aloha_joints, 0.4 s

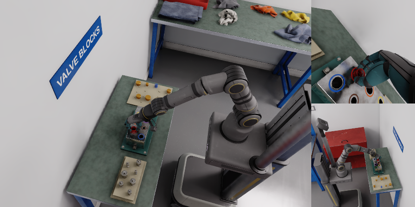R joints -19 27 -2 102 -19 15 27, 554 153 102, 0 0 -100, 99 14 0, 19, tips 12 23 104, 21 54 105, 5 56 105. Torso joints 581. Base. Camera 391 687 1018, 8 -62 -78, -97 -24 9
[-0.337, 0.468, -0.035, 1.786, -0.332, 0.266, 0.469, 0.24, 0.012, 0.023, 0.104, 0.021, 0.054, 0.105, 0.005, 0.056, 0.105, 0.581, 0.000, 0.000, 0.000]

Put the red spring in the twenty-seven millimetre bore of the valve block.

[-0.338, 0.468, -0.036, 1.787, -0.332, 0.266, 0.469, 0.28, 0.012, 0.021, 0.104, 0.021, 0.055, 0.105, 0.005, 0.058, 0.105, 0.581, 0.000, 0.000, 0.001]
